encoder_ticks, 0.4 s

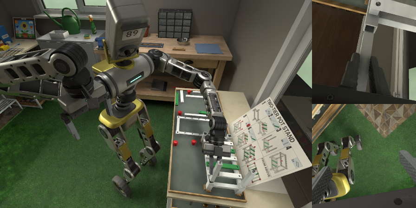R joints 20 129 16 117 -39 102 -149, 247 -319 474, 0 0 -100, 0 -100 0, 110. L joints 76 18 -89 70 86 -38 -11, 593 -43 157, 36 -60 -71, 86 51 0, 16. Torso joints 439. Base. Camera 612 -463 844, -48 59 -66, 78 62 -1
2281,3510,2225,3381,1606,3208,354,110,2907,2255,1034,2842,3031,1617,1921,16,439,0,0,2048

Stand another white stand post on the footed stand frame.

2281,3510,2224,3381,1606,3208,354,110,2903,2255,1033,2839,3027,1626,1925,0,440,0,0,2048
